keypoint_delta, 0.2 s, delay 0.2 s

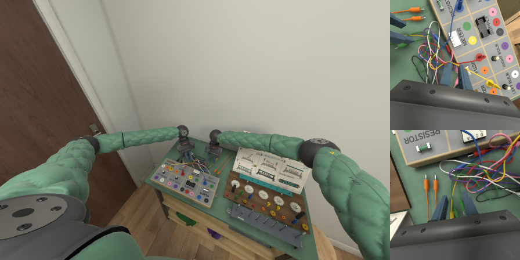R 118 779 597, -11 97 -24, -91 0 41, 35. L -41 737 580, 21 91 -36, -87 1 -50, 16. Camera 827, 0 63 78, 100 0 0

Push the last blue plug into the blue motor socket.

R501523499 L500500500
